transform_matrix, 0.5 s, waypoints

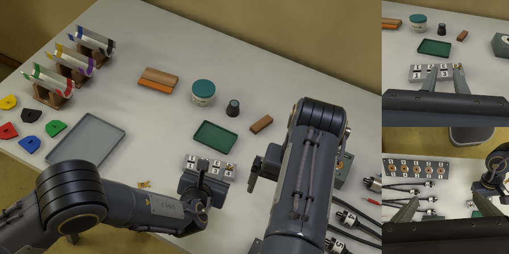R 429 -314 271, 0 0 -100, 0 100 0, 110. L 566 -153 63, 89 -2 -47, -1 -100 1, 31. Camera -21 -249 989, 59 17 -79, 35 -94 6
right matrix: -1.000 0.000 -0.002 0.429 0.000 1.000 0.003 -0.314 0.002 0.003 -1.000 0.271; gripper: 0.110
left matrix: 0.465 -0.013 0.885 0.566 0.003 -1.000 -0.017 -0.153 0.885 0.011 -0.465 0.063; gripper: 0.031

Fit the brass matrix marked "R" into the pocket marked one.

right matrix: -1.000 0.000 -0.001 0.430 0.000 1.000 0.001 -0.314 0.001 0.001 -1.000 0.271
left matrix: 0.789 -0.357 0.500 0.528 -0.296 -0.934 -0.201 -0.075 0.538 0.011 -0.843 0.079
